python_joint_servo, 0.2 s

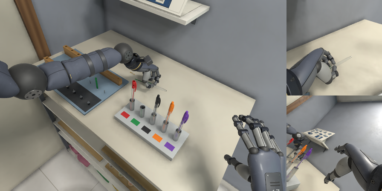R joints 11 61 -39 94 26 38 30, 542 -254 180, 67 60 -43, 32 29 90, 96, tips 15 -12 123, 21 106 124, 4 106 125, -13 107 122, -28 104 102. L joints 42 5 -22 50 33 -49 11, 708 89 27, -2 -38 -93, -100 6 0, 0, tips 18 -36 106, 19 -55 108, 6 -44 65, -10 -43 58, -22 -41 53. Torso joints 816. Base. Camera 214 -182 553, 58 38 -72, 61 -79 8
right.servo_j([0.192, 1.062, -0.680, 1.636, 0.453, 0.658, 0.520])
right.gripper.move(0.096)
right.move_thumb(0.015, -0.012, 0.123)
right.move_index(0.021, 0.106, 0.124)
right.move_middle(0.004, 0.106, 0.125)
right.move_ring(-0.013, 0.107, 0.122)
right.move_little(-0.028, 0.104, 0.102)
left.servo_j([0.741, 0.090, -0.383, 0.867, 0.584, -0.857, 0.197])
left.gripper.move(0.000)
left.move_thumb(0.018, -0.036, 0.106)
left.move_index(0.019, -0.055, 0.108)
left.move_middle(0.006, -0.044, 0.065)
left.move_ring(-0.010, -0.043, 0.058)
left.move_little(-0.022, -0.041, 0.053)
torso.move(0.816)
base.move(0.000, 0.000, 0.000)

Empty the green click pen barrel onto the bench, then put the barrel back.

left.servo_j([0.736, 0.101, -0.334, 0.857, 0.698, -0.853, 0.133])
left.move_thumb(0.018, -0.041, 0.104)
left.move_index(0.020, -0.052, 0.106)
left.move_ring(-0.010, -0.042, 0.058)
left.move_little(-0.021, -0.041, 0.053)
